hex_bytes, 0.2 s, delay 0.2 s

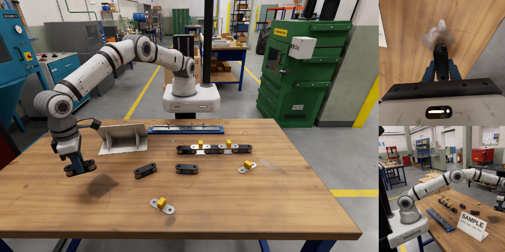R -371 430 471, 0 100 1, 40 1 -92, 30. Base. Camera 551, -1 51 86, 100 1 0

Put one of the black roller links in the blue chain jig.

92573A63C7FC7FC86BFFF800800800
